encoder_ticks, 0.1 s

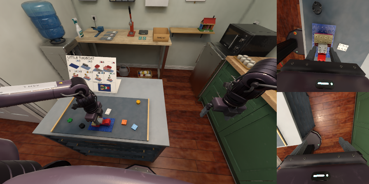R joints -38 125 29 112 -66 19 136, 438 -334 206, 0 0 -100, 0 -100 0, 110. L joints 98 69 -118 117 -70 -7 -131, 382 306 83, 0 0 -100, 100 6 0, 45. Torso joints 810. Base. Camera 133 13 669, 66 10 -75, 16 -99 0
1612,3470,2375,3325,1300,2264,3597,110,3160,2837,701,3382,1256,1965,563,45,810,0,0,2048

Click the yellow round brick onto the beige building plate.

1609,3471,2375,3321,1302,2265,3596,110,3172,2782,727,3364,1230,1997,592,47,810,0,0,2048
